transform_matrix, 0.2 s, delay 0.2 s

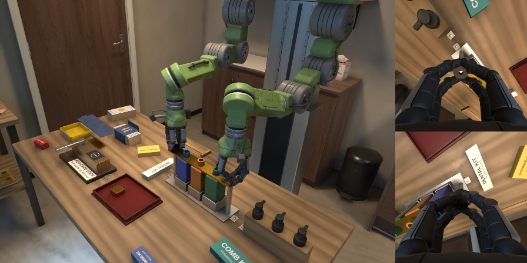R 554 -69 970, 0 0 -100, -45 -90 0, 0, tips 20 -3 146, 18 5 147, -18 6 146, -18 -5 146. L 554 187 969, 0 0 -100, 76 -65 0, 0, tips 20 4 145, 18 -5 146, -18 -7 145, -18 6 145. Base. Camera 1131 598 1496, -63 -62 -47, -71 71 3
right matrix: 0.895 -0.446 0.000 0.554 -0.446 -0.895 -0.003 -0.069 0.001 0.003 -1.000 0.970; gripper: 0.000; thumb: 0.020 -0.003 0.146; index: 0.018 0.005 0.147; middle: -0.018 0.006 0.146; ring: -0.018 -0.005 0.146
left matrix: 0.654 0.756 -0.004 0.554 0.756 -0.654 0.002 0.187 -0.001 -0.004 -1.000 0.969; gripper: 0.000; thumb: 0.020 0.004 0.145; index: 0.018 -0.005 0.146; middle: -0.018 -0.007 0.145; ring: -0.018 0.006 0.145
base: 0.000 0.000 0.000

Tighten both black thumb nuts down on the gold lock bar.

right matrix: 0.992 -0.127 0.000 0.554 -0.127 -0.992 -0.002 -0.068 0.000 0.002 -1.000 0.971; gripper: 0.042; thumb: 0.019 -0.029 0.147; index: 0.018 0.030 0.147; middle: -0.018 0.032 0.147; ring: -0.018 -0.030 0.146
left matrix: 0.372 0.928 -0.003 0.555 0.928 -0.372 0.000 0.187 -0.001 -0.003 -1.000 0.970; gripper: 0.041; thumb: 0.019 0.027 0.147; index: 0.018 -0.030 0.147; middle: -0.018 -0.031 0.147; ring: -0.018 0.029 0.147
